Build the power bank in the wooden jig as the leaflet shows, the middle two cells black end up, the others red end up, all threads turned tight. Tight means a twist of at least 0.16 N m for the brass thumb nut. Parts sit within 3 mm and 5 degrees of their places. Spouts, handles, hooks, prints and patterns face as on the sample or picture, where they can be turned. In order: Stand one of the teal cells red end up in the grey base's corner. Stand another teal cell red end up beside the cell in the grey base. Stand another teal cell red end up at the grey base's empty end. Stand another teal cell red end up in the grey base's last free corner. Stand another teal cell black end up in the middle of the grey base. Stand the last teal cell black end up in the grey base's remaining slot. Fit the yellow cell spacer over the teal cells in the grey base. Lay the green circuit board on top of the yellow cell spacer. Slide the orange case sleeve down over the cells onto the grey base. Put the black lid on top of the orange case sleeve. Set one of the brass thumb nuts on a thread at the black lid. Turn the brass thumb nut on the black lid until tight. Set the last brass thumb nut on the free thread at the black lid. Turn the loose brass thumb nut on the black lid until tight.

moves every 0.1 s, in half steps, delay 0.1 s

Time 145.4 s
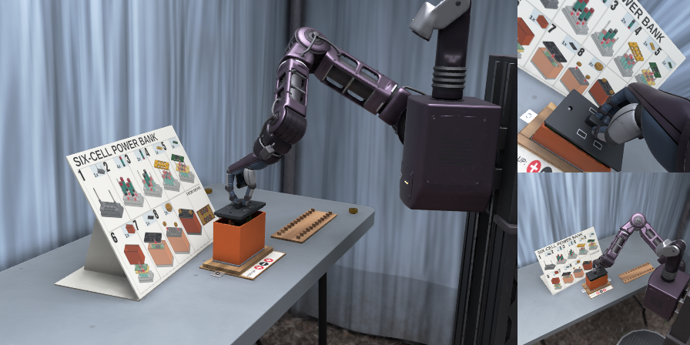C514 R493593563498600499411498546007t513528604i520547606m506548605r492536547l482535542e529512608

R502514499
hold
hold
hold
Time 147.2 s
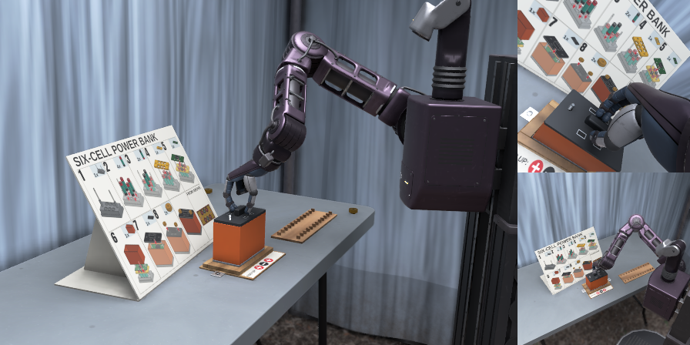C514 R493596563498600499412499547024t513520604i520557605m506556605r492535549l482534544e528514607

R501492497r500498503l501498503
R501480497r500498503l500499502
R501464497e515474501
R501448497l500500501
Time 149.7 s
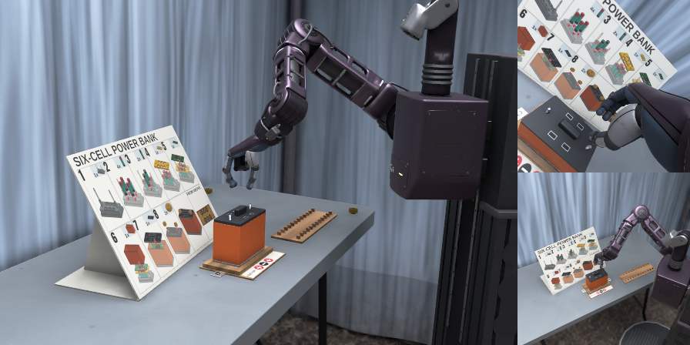C514 R493583570498600499406498535024t513521605i520558605m506558605r492534555l482533550e526507620

hold
R500492511t500494500i500506500m500506500
R496486529500498500500e514484525
R489496562500496500500e516488554
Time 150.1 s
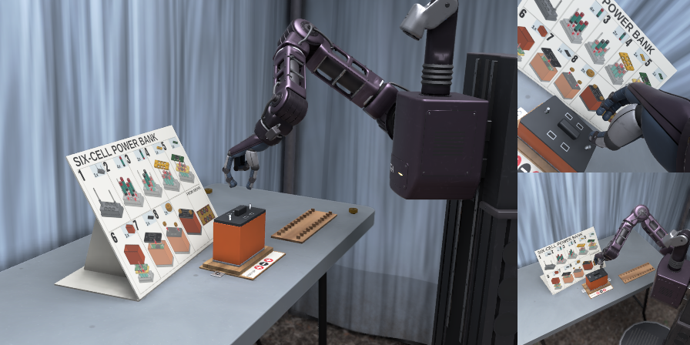C514 R493583571498600499406498535030t513518605i520561605m506561605r492534555l482533550e527506623

R484514587e512502577
R479530608500494500500e509520597
R476534616502494499500e515526606
R476534618502494499500e519542617
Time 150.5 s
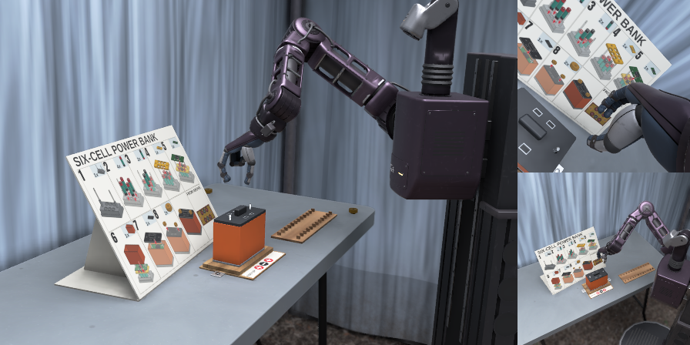C514 R489585585498600499405498533036t512515605i520564605m506564605r492534555l482533550e528506634

R478534617502494499500e523568628
R477534620500494500500e533586633
R477534620500494500500e545588624
R476532618500494500500e555590610
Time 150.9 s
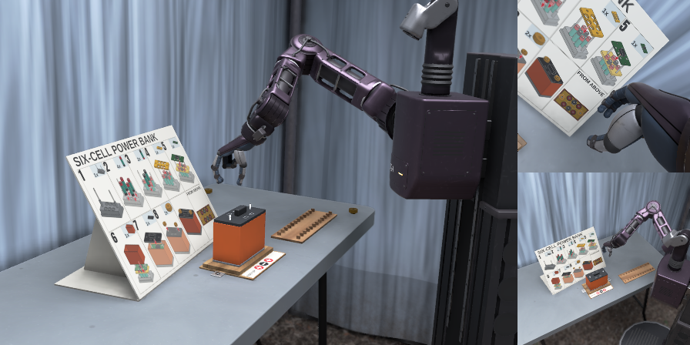C514 R484591608499600499404499528036t512515605i520564605m506564605r492534555l482533550e532518658

R476532618502494499500e560592597
R477534620502494499500e567592586
R478534622503494501500e564576566
R477532620501494502500e562550551
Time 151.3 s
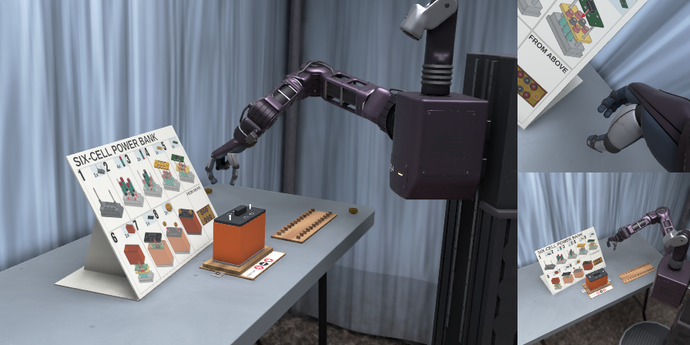C514 R479598631500600499403500524036t513515605i520564605m506564605r492534555l482533550e543535677

R476532616501494502500e553538538
R476532618500494500500e543538529
R476534618502494499500e533528519
R477534620502494499500
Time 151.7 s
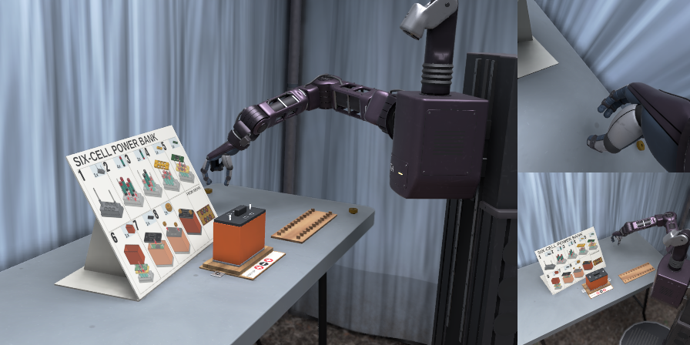C514 R474605657500600499402500520036t513515605i520564605m506564605r492534555l482533550e555545686

R475532619503492501500
R475532621
R475532619501494502500
R479530613502494499500
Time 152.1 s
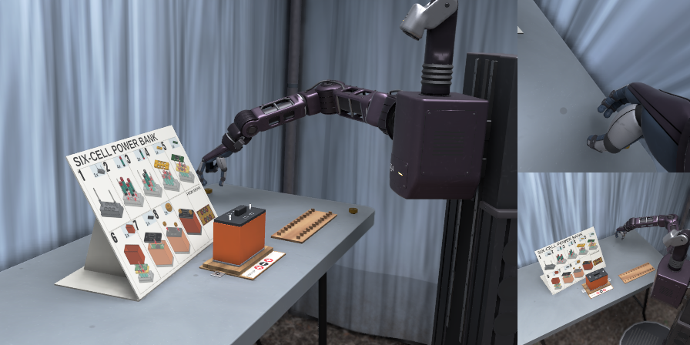C514 R469612680500600500401500516036t513515605i520564605m506564605r492534555l482533550e555548686

R480526604502494499500
R484520581503494501500
R488516558
R494508530
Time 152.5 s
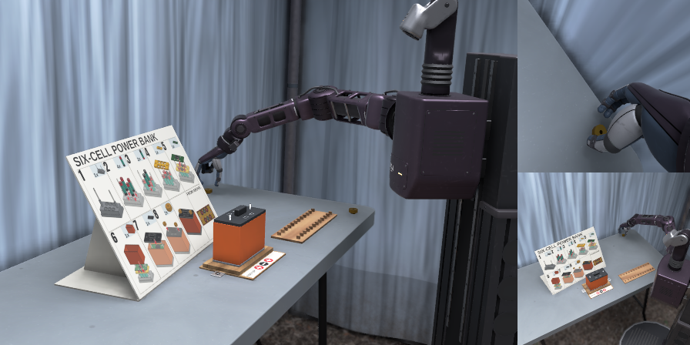C514 R465617698500600500401500512036t513515605i520564605m506564605r492534555l482533550e549553683

hold
hold
hold
hold
R507508495
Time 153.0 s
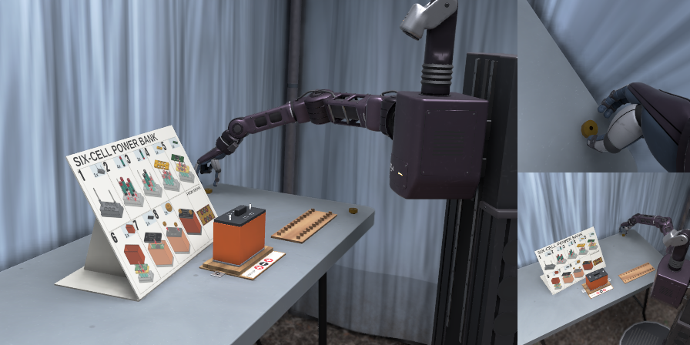C514 R464618701500600500401500512036t513515605i520564605m506564605r492534555l482533550e549554683

R511518494
R511526494
R505524496
hold
